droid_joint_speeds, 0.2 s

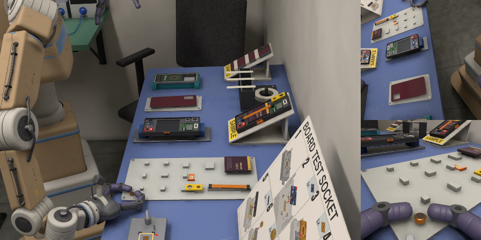R joints -37 47 -30 51 62 67 167, 170 -479 11, 85 48 -20, 49 -87 0, 15, tips 0 -17 129, 0 15 130. L joints 72 39 -47 125 -76 18 143, 297 65 302, -10 -74 -67, -83 43 -35, 126, tips 0 75 146, 0 -74 147. Torso joints 585. Base. Camera -22 -1456 800, 27 81 -51, 93 -35 -6

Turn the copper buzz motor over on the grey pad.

[0.00, 0.00, 0.00, 0.00, 0.00, 0.00, 0.00, 0.82, 0.000, 0.000, 0.000, 0.000, 0.007, 0.000, 0.00, 0.00, 0.00, 0.00, 0.00, 0.00, 0.00, 0.00, 0.000, 0.000, 0.000, 0.000, 0.000, 0.000, 0.000, 0.000, 0.000, 0.00]
